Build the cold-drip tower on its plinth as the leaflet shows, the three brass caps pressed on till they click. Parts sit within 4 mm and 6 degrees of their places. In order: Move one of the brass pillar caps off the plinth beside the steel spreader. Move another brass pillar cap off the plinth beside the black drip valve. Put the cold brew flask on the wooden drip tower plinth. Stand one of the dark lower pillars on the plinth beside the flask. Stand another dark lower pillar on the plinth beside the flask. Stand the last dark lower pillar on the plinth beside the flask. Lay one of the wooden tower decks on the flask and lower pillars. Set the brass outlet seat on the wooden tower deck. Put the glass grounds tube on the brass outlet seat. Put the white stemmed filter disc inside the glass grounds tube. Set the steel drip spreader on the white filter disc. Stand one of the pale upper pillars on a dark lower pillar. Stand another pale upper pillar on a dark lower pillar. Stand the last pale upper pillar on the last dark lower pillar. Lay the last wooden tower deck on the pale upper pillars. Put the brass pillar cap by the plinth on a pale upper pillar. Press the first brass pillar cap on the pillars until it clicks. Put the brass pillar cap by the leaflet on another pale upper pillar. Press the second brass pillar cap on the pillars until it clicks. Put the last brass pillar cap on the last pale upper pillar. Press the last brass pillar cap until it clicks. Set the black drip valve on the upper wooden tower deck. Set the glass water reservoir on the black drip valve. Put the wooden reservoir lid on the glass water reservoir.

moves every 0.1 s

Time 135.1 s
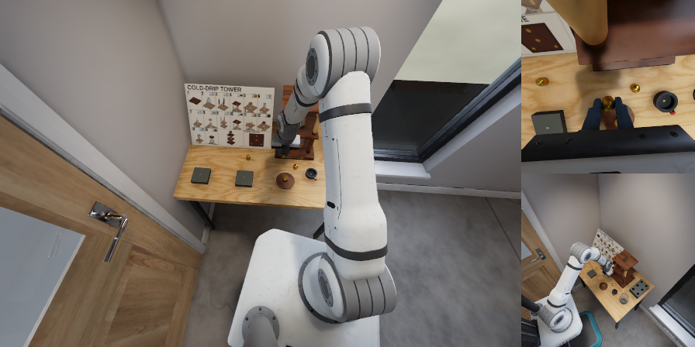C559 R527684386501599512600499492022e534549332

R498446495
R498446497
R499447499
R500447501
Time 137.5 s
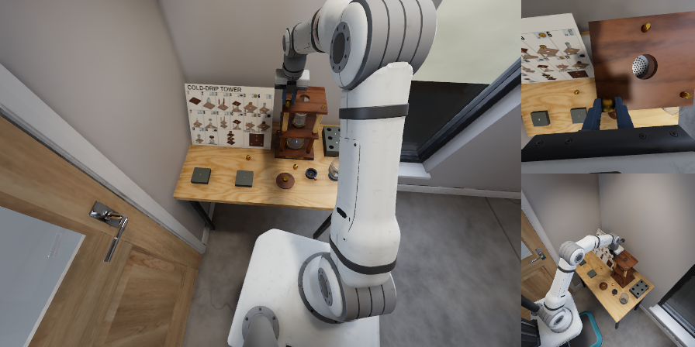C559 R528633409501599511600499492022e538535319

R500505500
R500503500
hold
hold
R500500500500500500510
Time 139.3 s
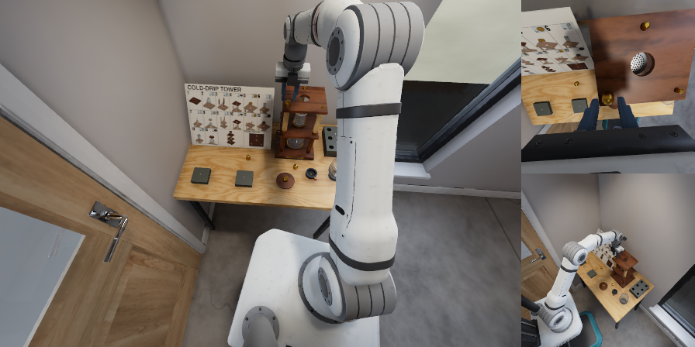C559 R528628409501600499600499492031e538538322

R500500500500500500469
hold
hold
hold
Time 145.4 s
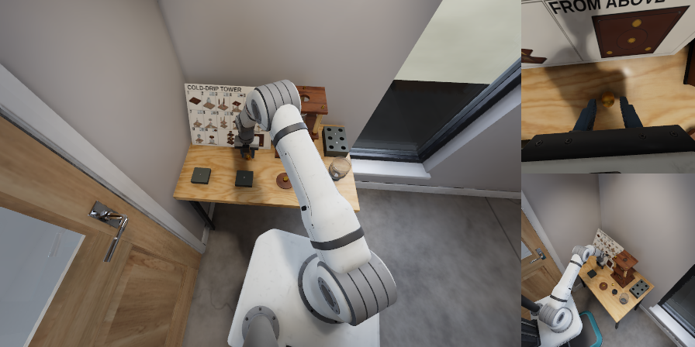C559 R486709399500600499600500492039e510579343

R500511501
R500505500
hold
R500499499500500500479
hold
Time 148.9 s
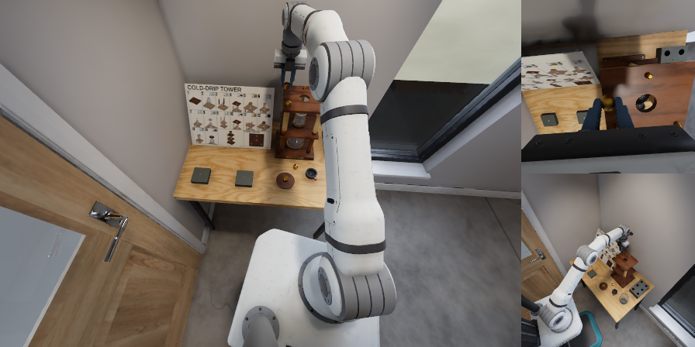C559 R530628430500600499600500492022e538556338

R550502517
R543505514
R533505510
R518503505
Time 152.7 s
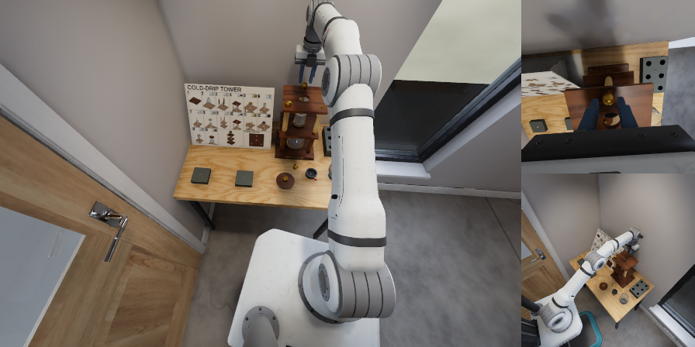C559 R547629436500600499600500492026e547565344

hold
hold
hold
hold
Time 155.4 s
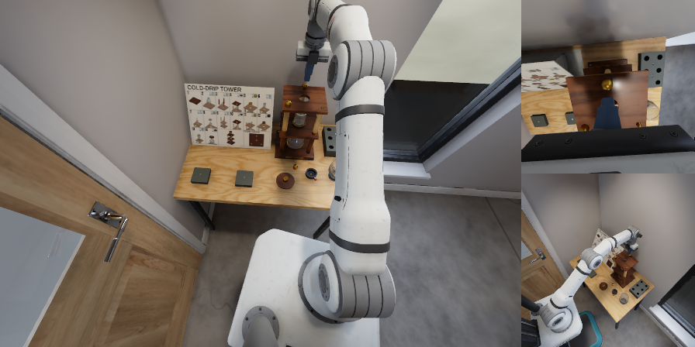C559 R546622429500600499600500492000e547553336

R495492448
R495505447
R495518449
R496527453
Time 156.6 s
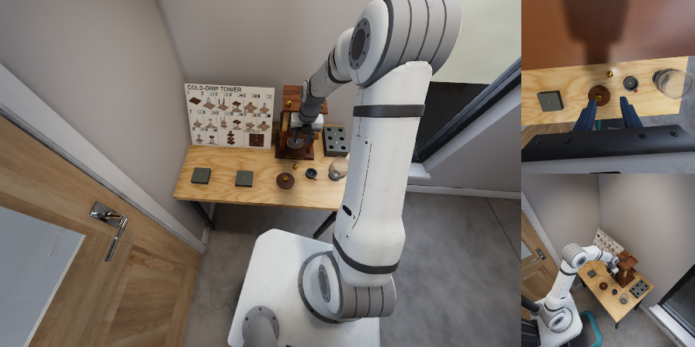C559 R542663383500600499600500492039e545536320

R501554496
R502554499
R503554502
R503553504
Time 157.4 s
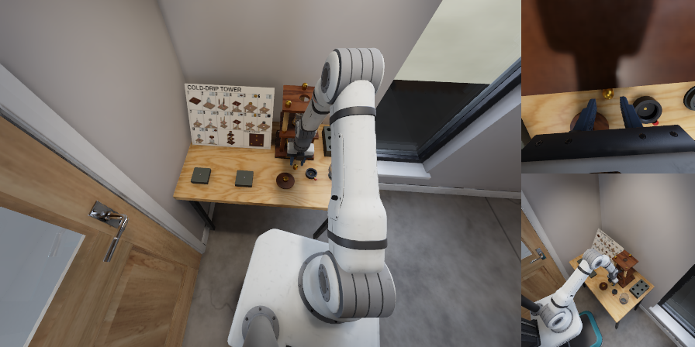C559 R544703384500600498600500492039e545561342

R500500500
R500499500
R500501501
R500508502
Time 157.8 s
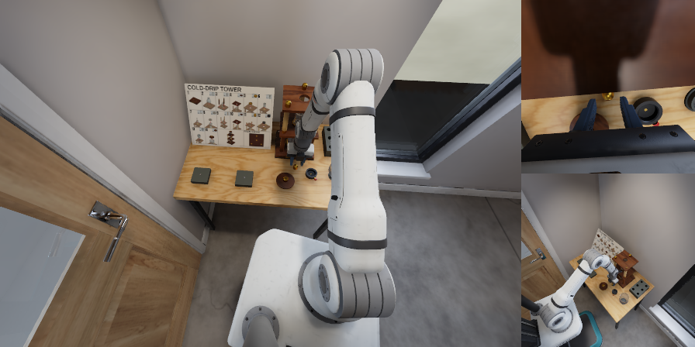C559 R544703384500600498600500492039e545561342

R500516503501500500500
R500518502
R500515500
R500508499
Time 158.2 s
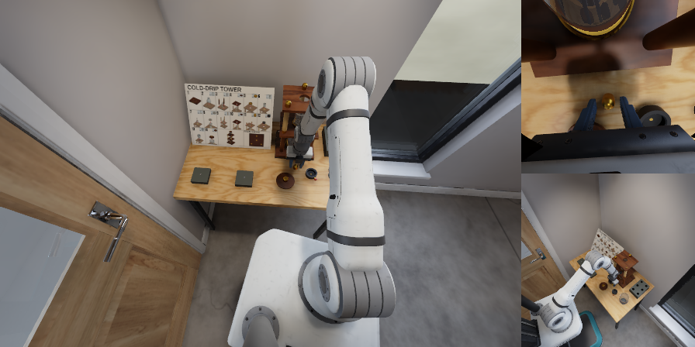C559 R544710385500600499600500492039e545567345

hold
hold
R500500500500500500479
hold
hold
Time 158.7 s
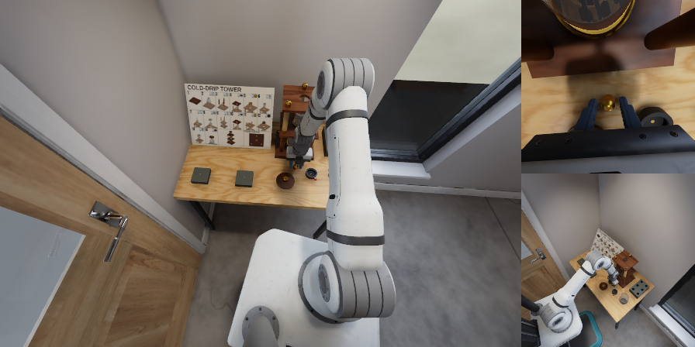C559 R544711385500600499600500492033e545568345

hold
hold
hold
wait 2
R502483497
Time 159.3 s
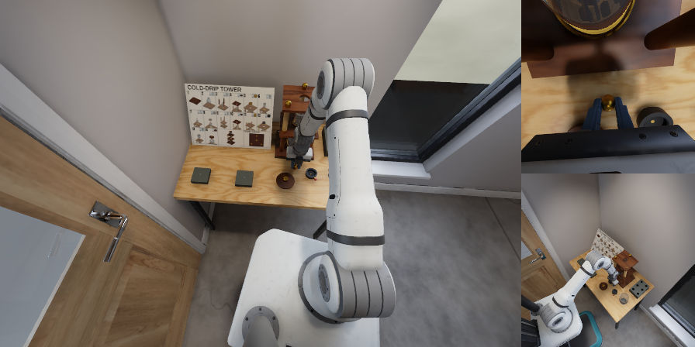C559 R544711385500600499600500492022e545568345

R504466494
R506454492
R507450492
R507447495
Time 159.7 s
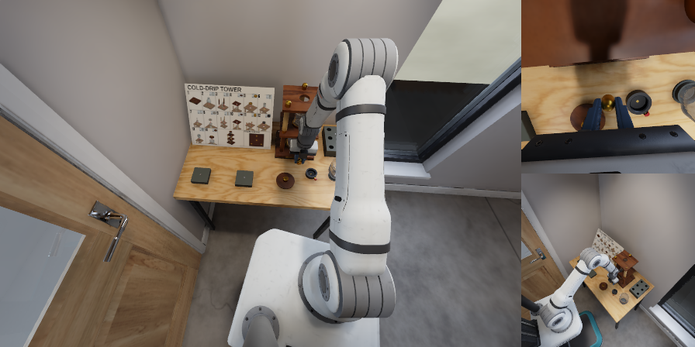C559 R547693382500600499600500492022e547553336

R507446497
R506446500
R506446503
R507446505
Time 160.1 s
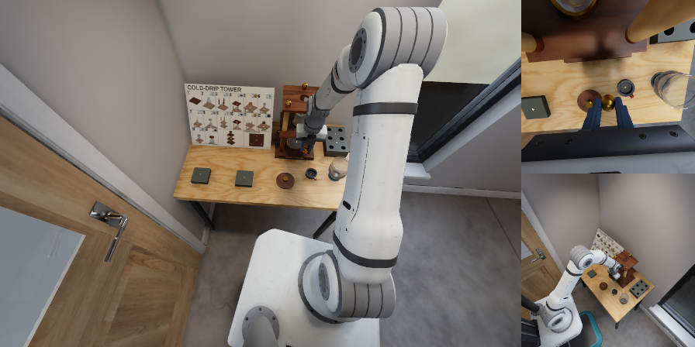C559 R549669382500600499600500492022e548538323

R507446507
R507447508
R508448509
R511449512
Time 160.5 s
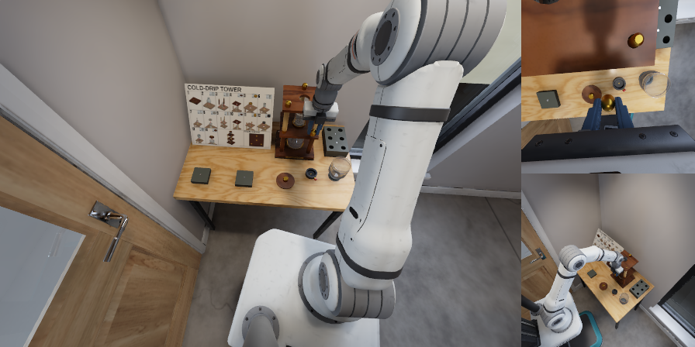C559 R553646386500600499600500492022e549530312

R513452518
R515463530
R516477539
R514492539
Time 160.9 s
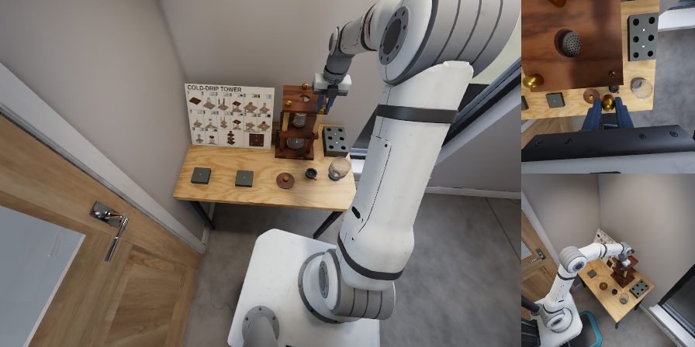C559 R559629398500600499600500492022e552531314

R510501531
R504502517
hold
R500499500
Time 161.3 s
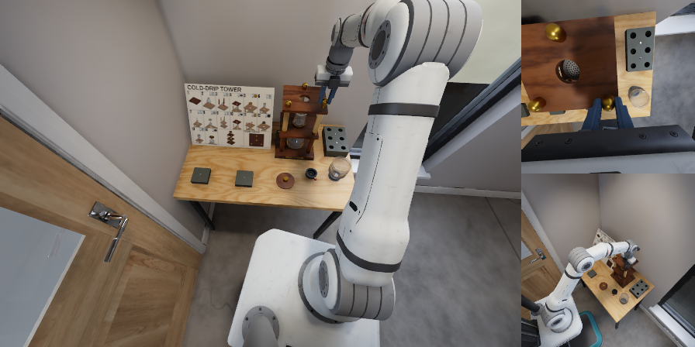C559 R562630406500600499600500492022e553536321

hold
R500501500
R500502500498500500500
R500502499496500501500
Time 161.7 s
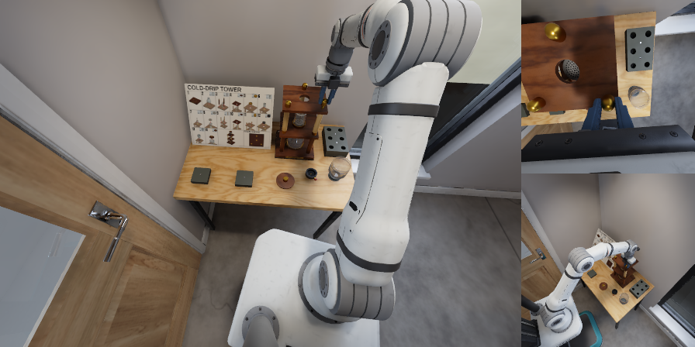C559 R562630406500600498600500492022e553537321

R500504500
R500505500
R500505499
R500505499
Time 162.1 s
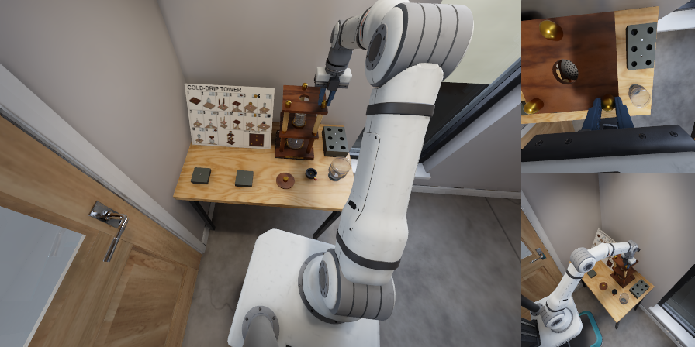C559 R562632406499600495600501492022e554538323

R500506500
R500505500
R500503500
hold
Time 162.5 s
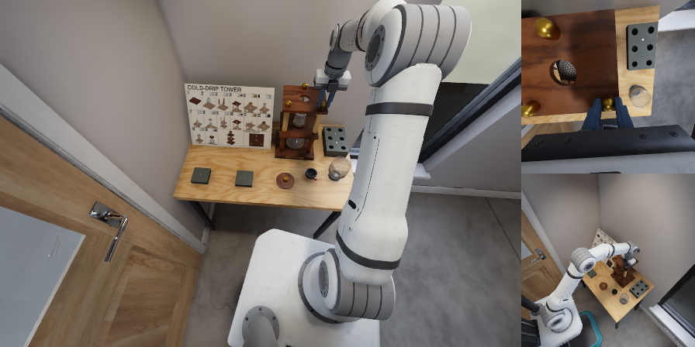C559 R562634406499600496600501492022e554539323

hold
R500500500
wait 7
R500500500500500500510
R500500500500500500509
hold
hold
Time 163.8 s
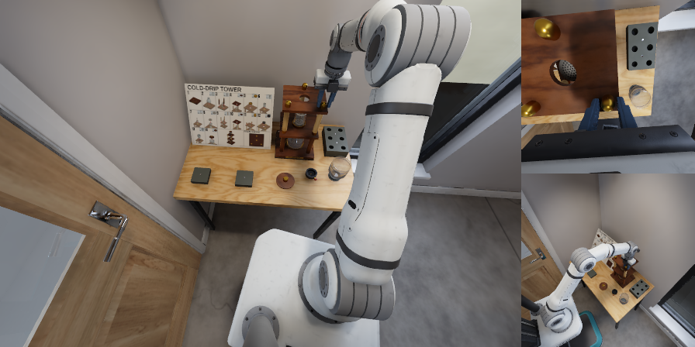C559 R562634406499600495600501492031e554539323

hold
hold
R500491499
R499483499
R499486499
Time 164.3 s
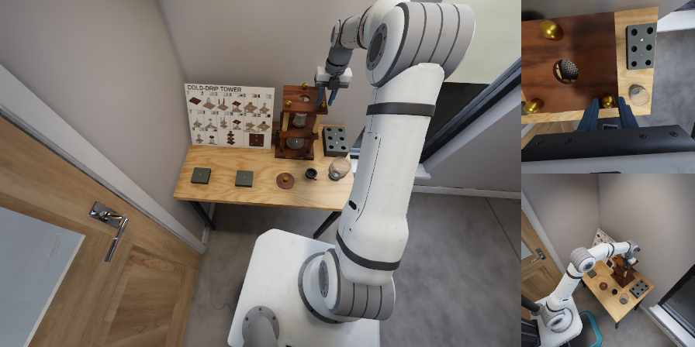C559 R561630406499600495600501492031e553538322

R500494499
R500498500
hold
hold
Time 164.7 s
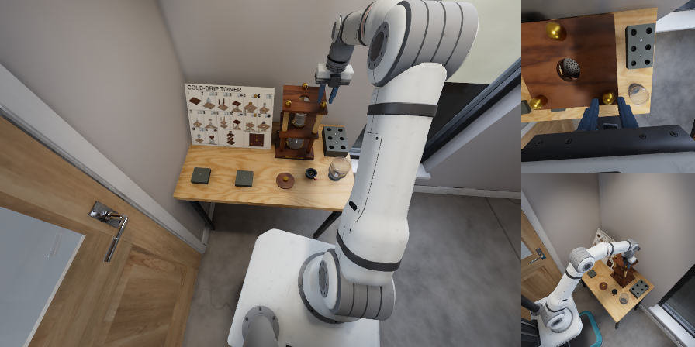C559 R561629406499600495600501492031e553537322

R500500500500500500469
hold
hold
hold
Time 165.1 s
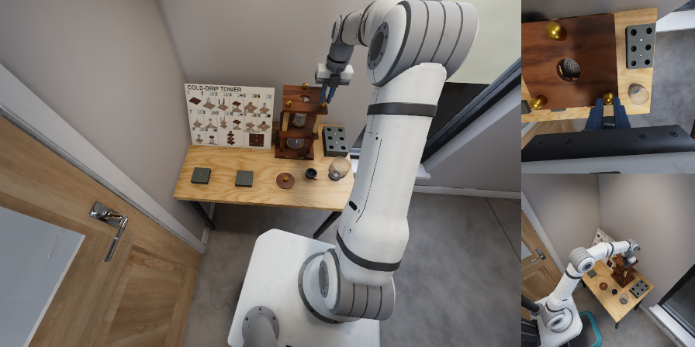C559 R561629406499600495600501492011e553537322

hold
hold
hold
hold
R500501500
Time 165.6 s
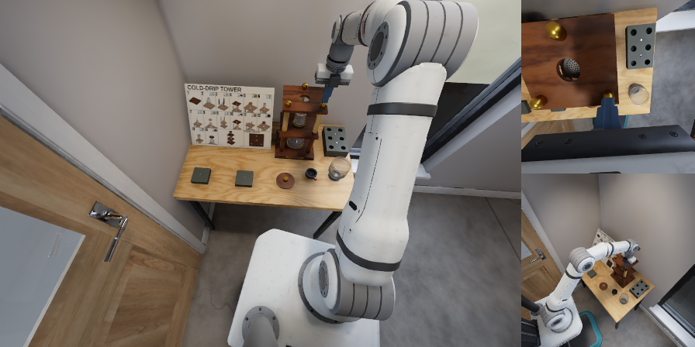C559 R561629406499600495600501492000e553537322

R500503500
R500505500
R500506500
R500508499
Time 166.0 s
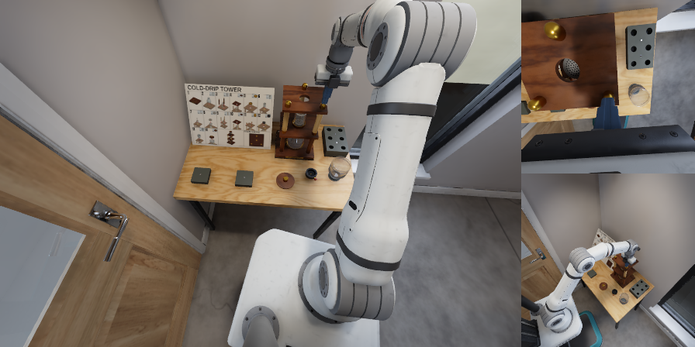C559 R561630406499600496600500492000e553538322

R500510500
R500512500
R500514500
R500516500
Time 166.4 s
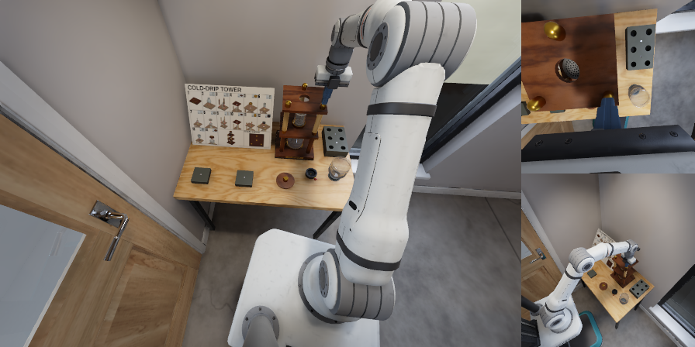C559 R562630407499600497600500492000e554538323

R500519500
R500501501
hold
hold
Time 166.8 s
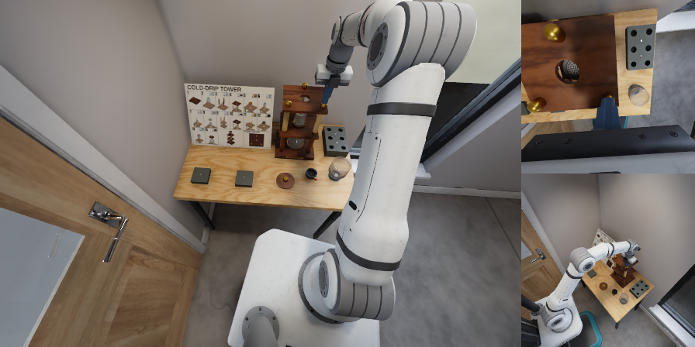C559 R562630406499600495600500492000e553538322

hold
hold
hold
hold
hold
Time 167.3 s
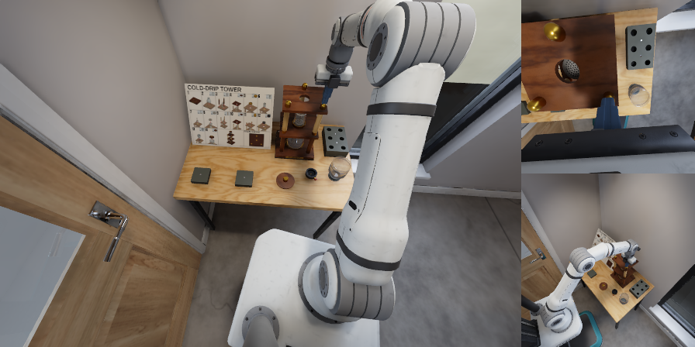C559 R562630406499600496600501492000e554538322

R498491487
R496483475500499500540
R493488462500498500540
R492506456500498500540
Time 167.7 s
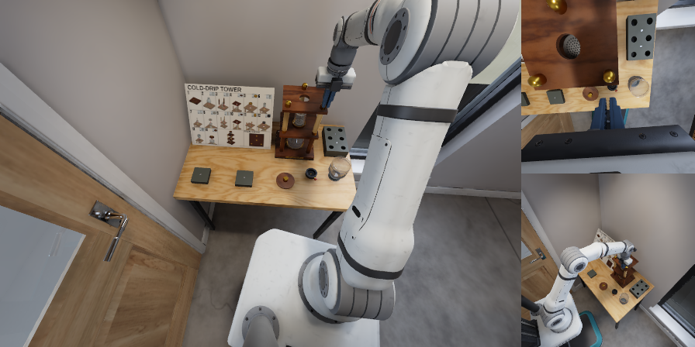C559 R559626394499600496600501493009e552531314

R493526461500497500540
R495538469500497500540
R497546477500496500540
R499550482501496500540
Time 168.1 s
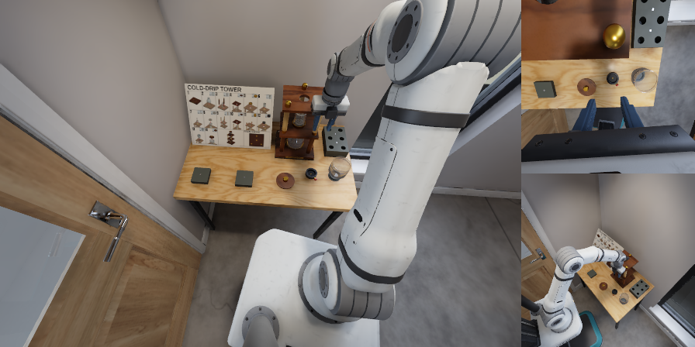C559 R558644381499600496600501499045e551528309

R500552486501496500500
R501552489501496500500
R502552491501497500500
R503553492501497500500
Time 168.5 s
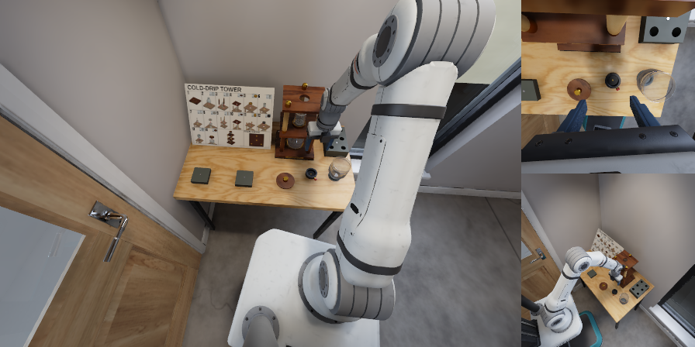C559 R558666376500600498600501504072e553534318

R504553494500497499500
R504553495500497499500
R505552496501497500500
R506551496501497500500
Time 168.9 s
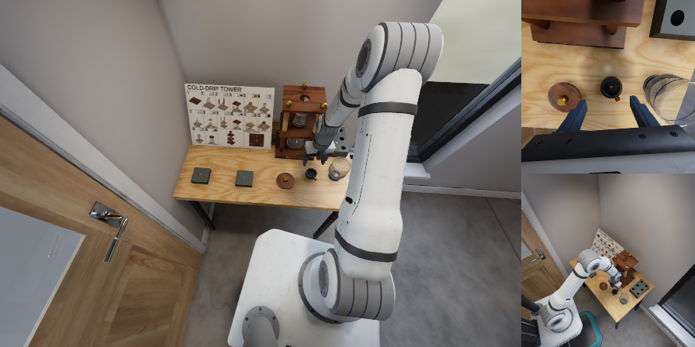C559 R560690374500600498600500509072e555546331

R505545497
R504536498
R502520499
hold
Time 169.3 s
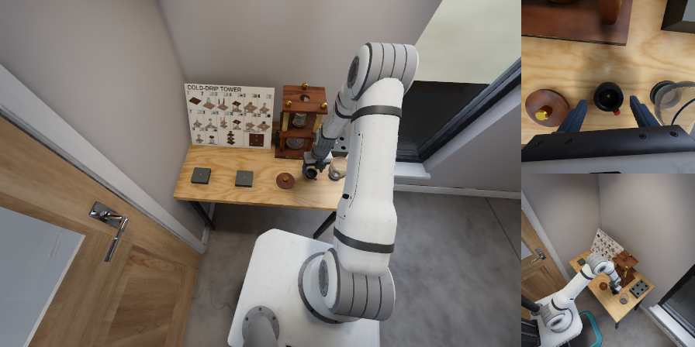C559 R561703373500600498600500510072e557558339

hold
hold
R501507500500499500500
R501514501501498500500
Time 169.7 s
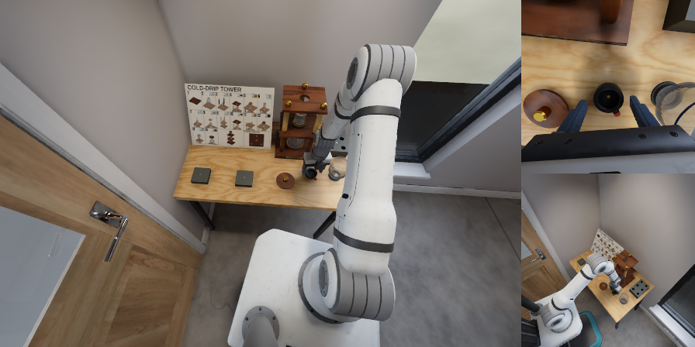C559 R562705373500600498599500511072e557558340

R501515501501498500500
R500511500
hold
R500501500
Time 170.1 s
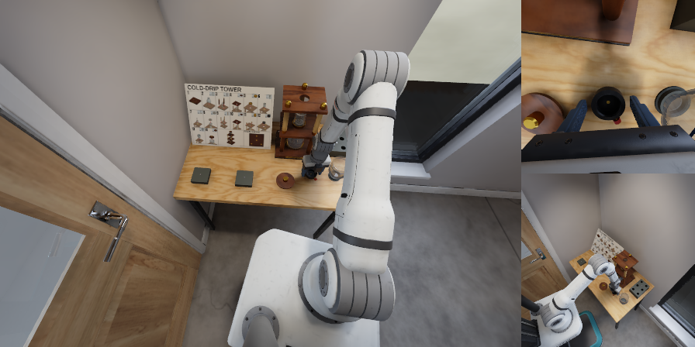C559 R562708374500600499599500512072e558562342

R500500500500500500478
hold
hold
hold
hold
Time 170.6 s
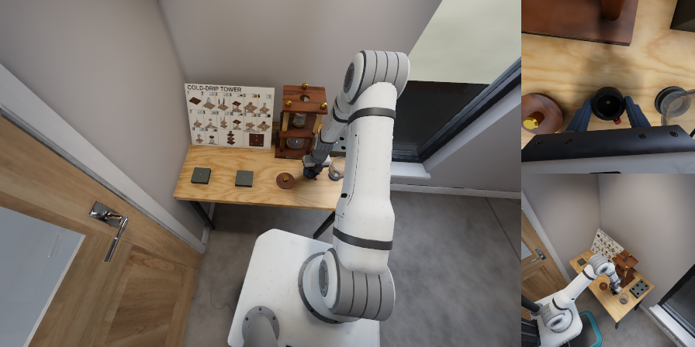C559 R562708374500600499599500512053e558562342

hold
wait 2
R500484500500501500500
R500468500500503500500
R499455501500504500500
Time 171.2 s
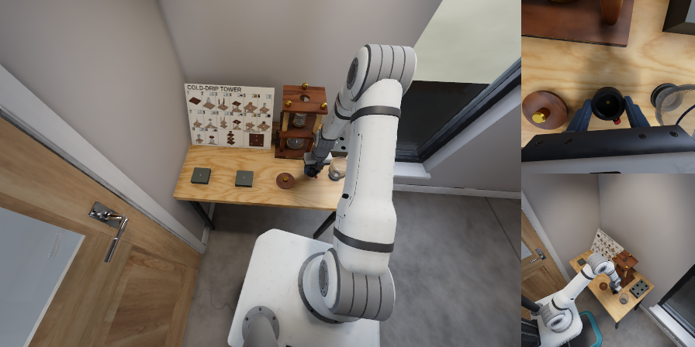C559 R562702374500600499600500510053e557557338

R498450501500505500500
R497448503500507500500
R497447503500508500500
R496448504499508500500
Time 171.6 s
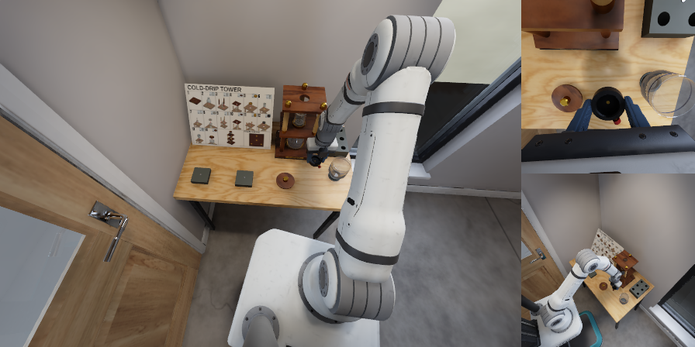C559 R561680375500600499600500500053e555542326

R495448506499509500500
R494449508500509500500
R493449510500509500500
R492450512500510500500
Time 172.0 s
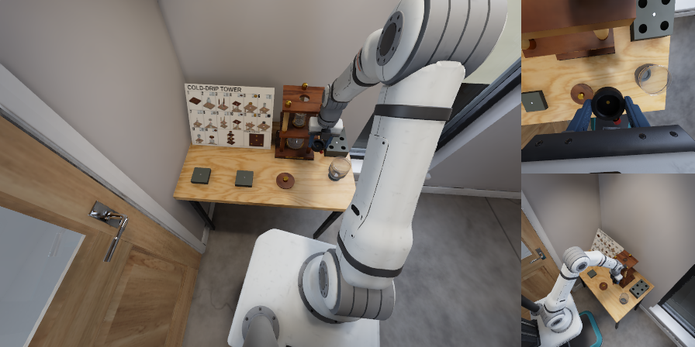C559 R558657378501600499599499487053e552531314

R491451514500510500500
R489453517500509500500
R488454521500509501500
R487458528500509501500
